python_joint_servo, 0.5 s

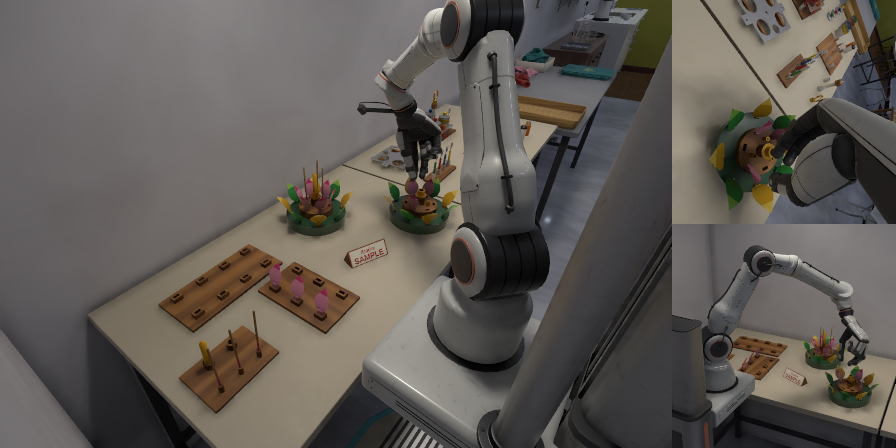R joints 39 25 95 -51 70 34, 436 -423 173, -35 22 -91, 9 -96 -27, 20, tips 21 45 176, 34 87 178, 9 87 178, -14 57 94, -30 56 85. Torso joints 551. Base. Camera -41 508 698, 53 -62 -57, -76 -65 -1
arm.servo_j([0.685, 0.438, 1.656, -0.892, 1.214, 0.590])
arm.gripper.move(0.020)
arm.move_thumb(0.021, 0.045, 0.176)
arm.move_index(0.034, 0.087, 0.178)
arm.move_middle(0.009, 0.087, 0.178)
arm.move_ring(-0.014, 0.057, 0.094)
arm.move_little(-0.030, 0.056, 0.085)
torso.move(0.551)
base.move(0.000, 0.000, 0.000)

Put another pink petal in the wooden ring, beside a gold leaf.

arm.servo_j([0.461, 0.263, 1.904, -0.873, 1.265, 0.796])
arm.move_index(0.034, 0.088, 0.178)
